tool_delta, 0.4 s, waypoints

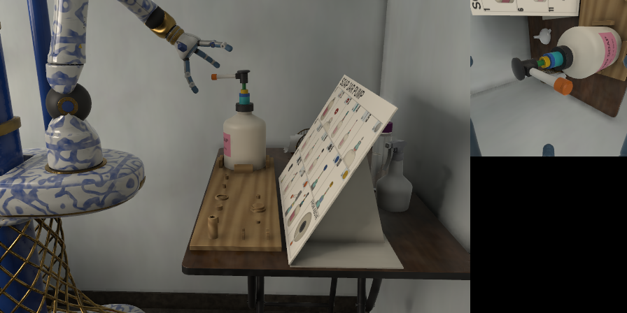R -65 145 1448, 76 65 -5, -53 66 54, 142, tips 0 -96 137, 83 48 137, -83 48 137. Base. Camera 476, 0 29 96, 100 1 0

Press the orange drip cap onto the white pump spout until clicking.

R475487516460521500500t500499499i502501499m499501499
